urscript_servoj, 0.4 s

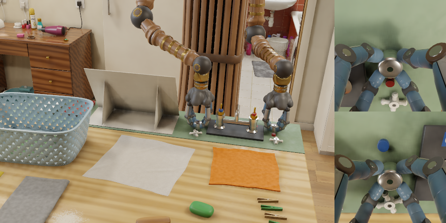R joints 12 39 -92 72 41 -75 16, 540 94 27, 0 0 -100, 62 79 0, 35, tips 0 -28 179, 27 0 180, 0 27 179, -28 0 179. L joints 2 -6 23 96 3 -91 -63, 446 433 27, 0 0 -100, -79 62 0, 34, tips 0 28 179, 28 0 179, 1 -25 179, -25 0 178. Torso joints 619. Base. Camera 2168 461 899, -85 -27 -44, -32 95 2
servoj([0.2038, 0.6826, -1.5981, 1.2506, 0.7091, -1.3069, 0.2763]) # right
rq_move(209) # right
set_thumb([0.000, -0.028, 0.179]) # right
set_index([0.027, 0.000, 0.180]) # right
set_middle([0.000, 0.027, 0.179]) # right
set_ring([-0.028, 0.000, 0.179]) # right
servoj([0.0389, -0.1084, 0.3999, 1.6810, 0.0462, -1.5805, -1.1039]) # left
rq_move(211) # left
set_thumb([0.000, 0.028, 0.179]) # left
set_index([0.028, 0.000, 0.179]) # left
set_middle([0.001, -0.025, 0.179]) # left
set_ring([-0.025, 0.000, 0.178]) # left
set_torso([0.619])
set_base([0.000, 0.000, 0.0000])

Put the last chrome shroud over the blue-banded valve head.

servoj([0.2141, 0.6851, -1.5985, 1.2738, 0.7076, -1.3247, 0.2817]) # right
rq_move(231) # right
set_thumb([0.000, -0.010, 0.169]) # right
set_index([0.000, 0.000, 0.164]) # right
set_middle([0.000, 0.001, 0.164]) # right
set_ring([-0.002, 0.000, 0.163]) # right
servoj([0.0385, -0.1109, 0.3984, 1.7035, 0.0470, -1.6004, -1.1010]) # left
rq_move(230) # left
set_thumb([0.002, 0.016, 0.173]) # left
set_index([0.013, -0.002, 0.172]) # left
set_middle([0.000, -0.005, 0.168]) # left
set_ring([-0.004, 0.002, 0.167]) # left
set_base([0.000, 0.000, -0.0001])
